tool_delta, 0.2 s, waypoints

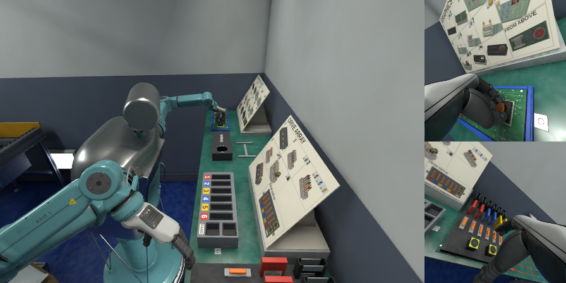R -114 461 286, 0 100 0, 93 0 -38, 96, tips 15 -12 123, 21 106 124, 4 106 125. L 43 662 1363, 1 100 -2, -72 -1 -69, 16, tips 16 -26 124, 24 -58 126, 6 -57 125. Base. Camera 701, -1 52 86, 100 3 0

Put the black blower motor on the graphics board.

R500500500t500500500i500500500 L500499507500500500485t502487497i499508497m500505498 B500500500
